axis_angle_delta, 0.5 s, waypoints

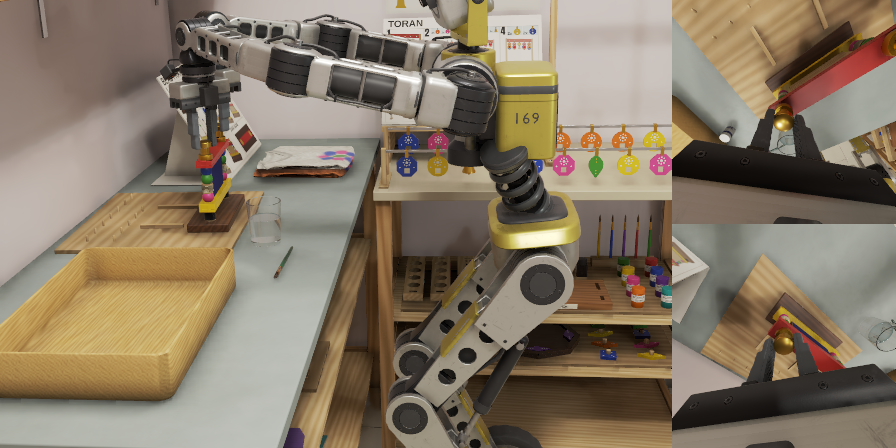R 568 -105 192, 0 0 -100, -83 56 0, 27. L 559 55 192, 0 0 -100, -69 -72 0, 27. Base. Camera 68 1805 591, 13 -94 -31, -99 -12 -4

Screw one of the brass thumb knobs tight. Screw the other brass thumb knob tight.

right position: 0.0 0.0 0.0; rotation: 0.00 0.00 1.00 36.8; gripper: 4.2
left position: -0.1 0.1 0.0; rotation: 0.00 0.00 1.00 37.0; gripper: 3.9
base: 0.0 0.0 0.0
